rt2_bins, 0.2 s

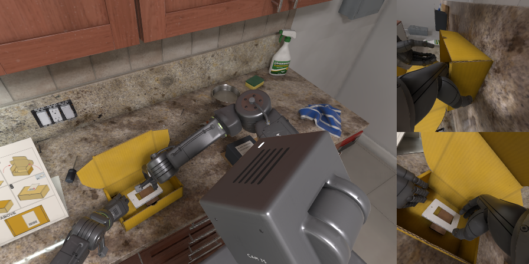R 506 -1 105, -8 0 -100, 100 -4 -8, 34, tips 12 16 105, 18 63 106, 3 63 105, -11 63 102, -23 65 92. L 520 136 38, 64 5 -77, -6 100 1, 28, tips 12 -18 104, 18 -60 105, 3 -59 105, -11 -60 102, -23 -61 92. Base. Camera 42 165 868, 55 -42 -73, -57 -82 4

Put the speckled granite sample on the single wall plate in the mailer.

0 124 84 132 127 123 100 136 128 126 128 128 130 128 128 131 128 128 130 128 128 132 128 128 128 128 128 128 128 164 128 128 128 128 128 128 128 128 128 128 128 128 128 128 128 128 128 128
